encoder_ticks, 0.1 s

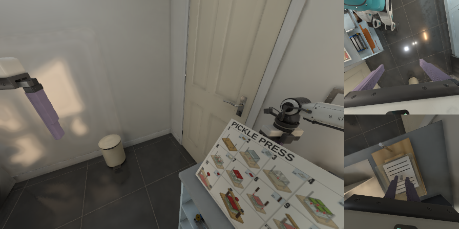R joints 101 50 -114 66 -77 79 11, 553 -417 75, 0 0 -100, 4 -100 0, 26. L joints 151 64 -119 104 -60 111 -125, 360 355 334, 0 0 -100, -29 96 0, 128. Torso joints 387. Base. Camera 160 3 521, 86 3 -51, 3 -100 0
3201,2618,751,2803,1173,2947,2176,26,3763,2781,697,3227,1369,3306,628,128,387,0,0,2048

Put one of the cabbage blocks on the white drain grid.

3244,2624,762,2812,1176,2996,2198,26,3764,2781,697,3227,1369,3306,629,128,387,0,0,2048
